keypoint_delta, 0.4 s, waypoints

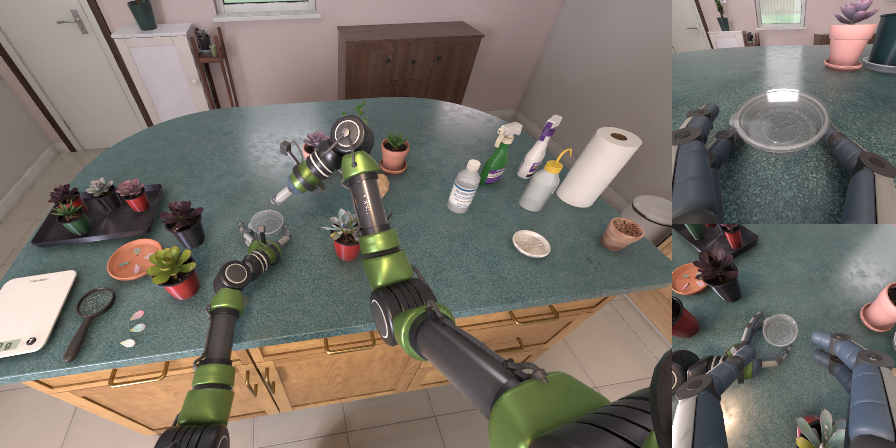R -124 492 584, -53 72 45, 55 -11 83, 62, tips 0 -40 146, 12 39 147, -12 39 146. L -205 679 629, -13 23 96, 99 11 10, 91, tips 0 46 146, 12 -77 145, -12 -48 149. Camera 1599, 0 72 69, 100 0 0

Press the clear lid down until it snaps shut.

R562470465509500537548504515t500499500i500500500m500500500 L528498578486500498515503502t500498500i500500500m500505500
